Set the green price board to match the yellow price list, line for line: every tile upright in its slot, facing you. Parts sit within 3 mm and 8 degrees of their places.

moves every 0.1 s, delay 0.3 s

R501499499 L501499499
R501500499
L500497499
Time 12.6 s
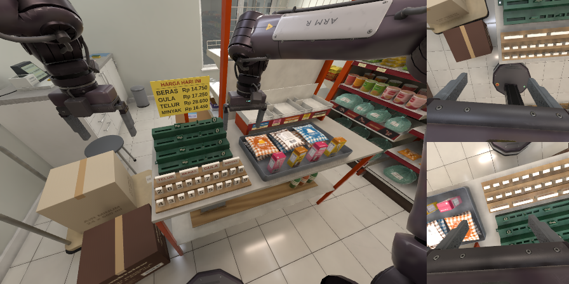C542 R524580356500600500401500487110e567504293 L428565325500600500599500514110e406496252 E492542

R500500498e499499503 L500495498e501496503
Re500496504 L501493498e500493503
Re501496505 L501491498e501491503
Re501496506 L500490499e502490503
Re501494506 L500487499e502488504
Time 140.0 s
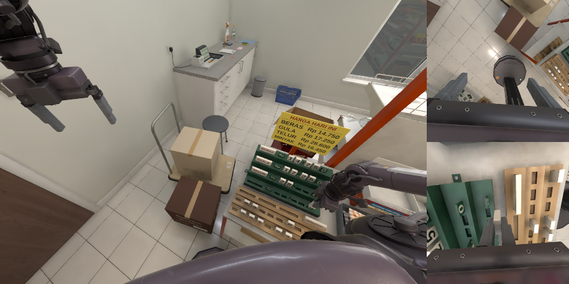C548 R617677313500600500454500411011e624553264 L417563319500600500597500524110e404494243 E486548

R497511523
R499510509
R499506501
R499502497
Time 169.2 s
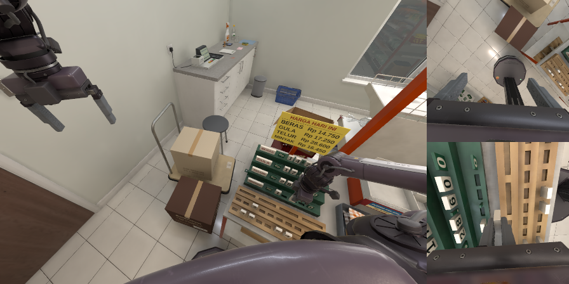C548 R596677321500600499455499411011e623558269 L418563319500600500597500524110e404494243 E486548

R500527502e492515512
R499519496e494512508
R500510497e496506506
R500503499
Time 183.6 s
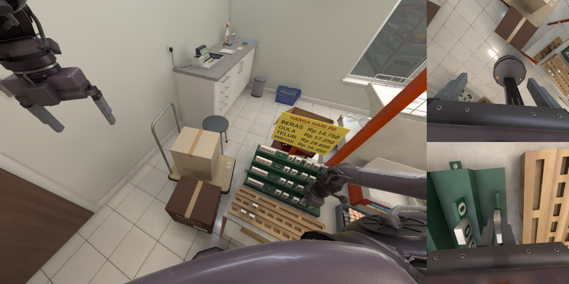C548 R617693316500600500455500411011e622563271 L417563319500600500597500524110e404494243 E486548

R499501499
R499502498
R499503498
R499504499
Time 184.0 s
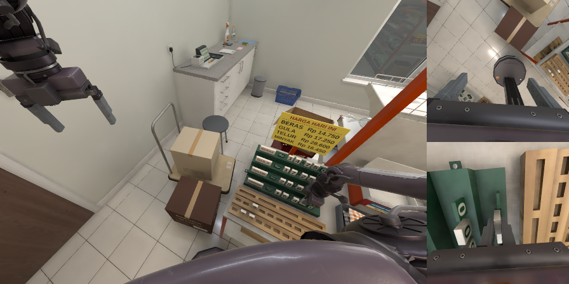C548 R617694316500600500455500411011e622564271 L418563319500600500597500524110e404494243 E486548

R499505499
R499505499
R500505499
R500504499
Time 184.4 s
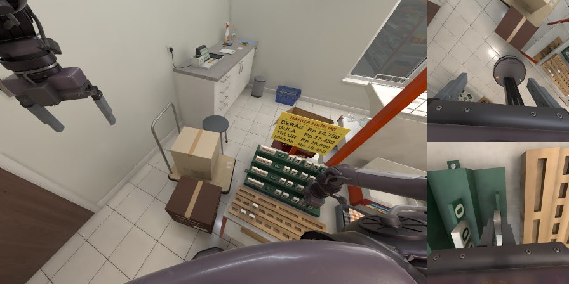C548 R617696316500600500455500411011e622565272 L418563319500600500597500524110e404494243 E486548

R499503499e498502504
R499501499e498501505
hold
hold
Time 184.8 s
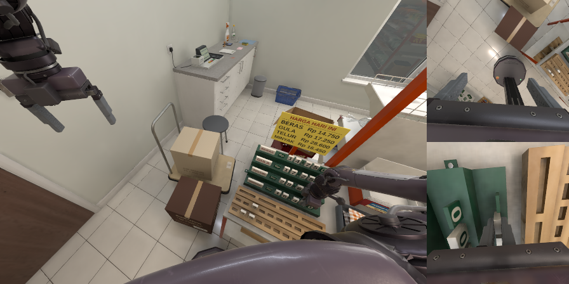C548 R617698316500600500455500411011e621567273 L417563319500600500597500524110e404494243 E486548

hold
R499499499500500500515
hold
hold
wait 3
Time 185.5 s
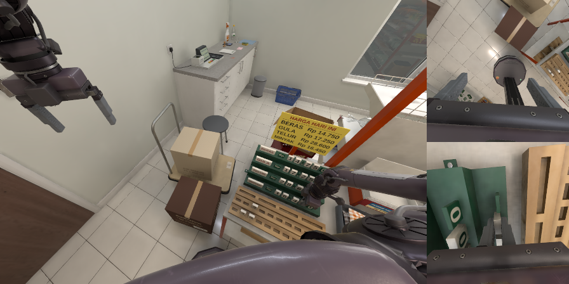C548 R617698316500600500455500411011e621567273 L418563319500600500597500524110e403494243 E486548

R500496498
R500488498
R500477497
R499465494
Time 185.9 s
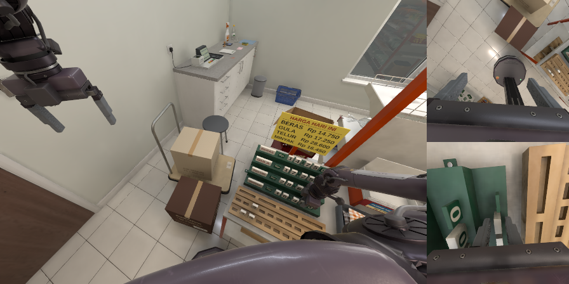C548 R617697316500600500455500411026e621566273 L418563319500600500597500524110e404494243 E486548

R498459487
R498461476
R498467467
R497473462
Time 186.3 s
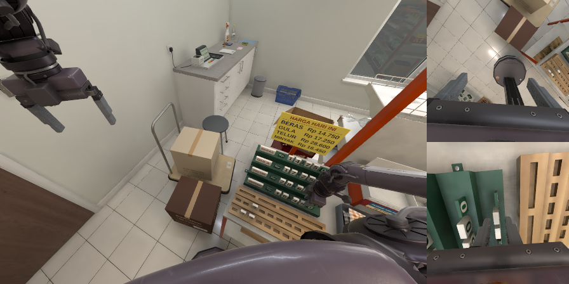C548 R616684313500600500455500411026e624556267 L417563318500600500597500524110e403494243 E486548

R497477461
R497480462e498474475
R497484467e497479479
R497489475
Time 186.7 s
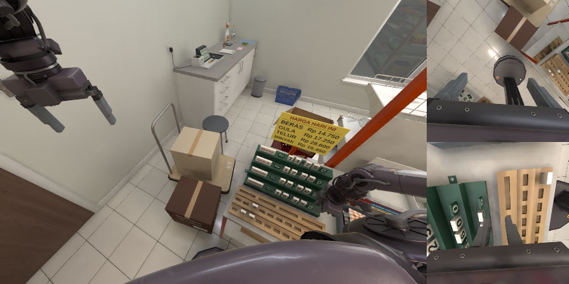C548 R616672298500600500455500411026e625541256 L417563319500600500597500524110e404494244 E486548

R499494483500500500500
R499497492
hold
hold
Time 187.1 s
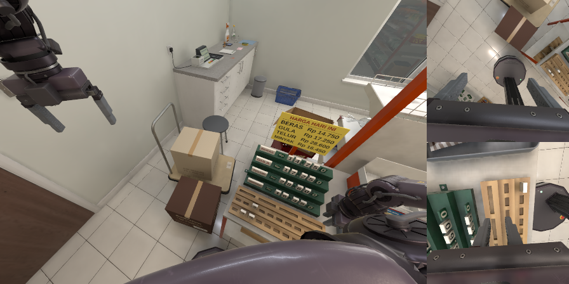C548 R615667288500600500455500411026e623533249 L418563319500600500597500524110e404494244 E486548

hold
hold
hold
hold
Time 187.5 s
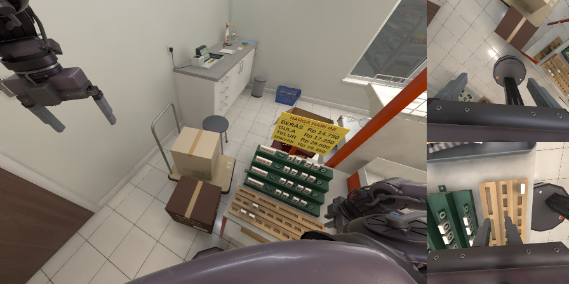C548 R615667287500600500455500411026e623532249 L418563319500600500597500524110e404494244 E486548

hold
hold
hold
hold
hold
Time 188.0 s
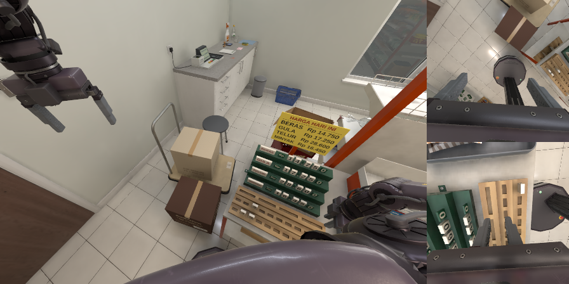C548 R615667287500600500455500411026e623533249 L418563319500600500597500524110e404494244 E486548

hold
hold
hold
hold
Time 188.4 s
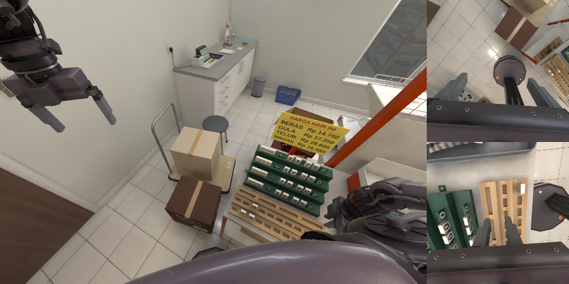C548 R615667287500600500455500411026e623533249 L418563319500600500597500524110e404494244 E486548

done
